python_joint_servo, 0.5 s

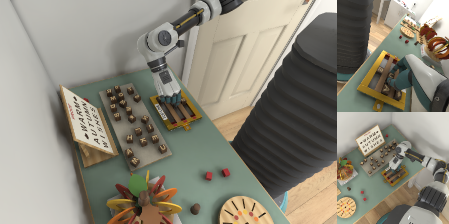R joints -7 49 88 89 -80 -75, 290 -390 35, -16 9 -98, 34 94 3, 6, tips 15 32 124, 15 62 125, 7 45 63, -10 42 56, -22 42 51. Torso joints 438. Base. Camera 707 -90 597, -50 -38 -78, -68 73 8
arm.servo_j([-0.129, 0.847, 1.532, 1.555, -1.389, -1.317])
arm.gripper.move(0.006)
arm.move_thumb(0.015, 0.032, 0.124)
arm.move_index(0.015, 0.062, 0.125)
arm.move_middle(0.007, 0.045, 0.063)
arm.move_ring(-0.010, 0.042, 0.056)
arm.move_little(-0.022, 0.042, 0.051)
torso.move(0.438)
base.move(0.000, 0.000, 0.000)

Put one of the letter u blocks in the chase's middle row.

arm.servo_j([-0.122, 0.837, 1.519, 1.546, -1.393, -1.325])
arm.gripper.move(0.000)
arm.move_thumb(0.016, 0.035, 0.123)
arm.move_index(0.016, 0.058, 0.124)
arm.move_ring(-0.011, 0.043, 0.056)
arm.move_little(-0.021, 0.041, 0.051)
